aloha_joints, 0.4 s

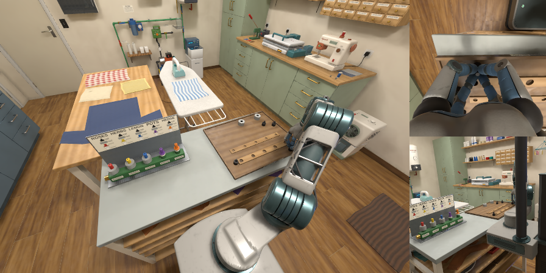R joints 83 -27 41 78 0 61 -102, 338 -553 44, 0 0 -100, 70 71 0, 6, tips 0 -13 156, 13 0 154, 0 12 157, -13 0 154. Torso joints 590. Base. Head -23 46. Camera 14 131 703, 64 -27 -72, -39 -92 0
[1.449, -0.466, 0.717, 1.368, 0.004, 1.059, -1.781, 0.04, 0.000, -0.013, 0.156, 0.013, 0.000, 0.154, 0.000, 0.012, 0.157, -0.013, 0.000, 0.154, 0.590, 0.000, 0.000, 0.000, -0.401, 0.799]

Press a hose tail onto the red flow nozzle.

[1.441, -0.459, 0.675, 1.355, 0.005, 1.114, -1.781, 0.00, 0.000, -0.003, 0.151, 0.003, 0.000, 0.149, 0.000, -0.004, 0.147, -0.003, 0.000, 0.149, 0.590, 0.000, 0.000, 0.000, -0.400, 0.799]
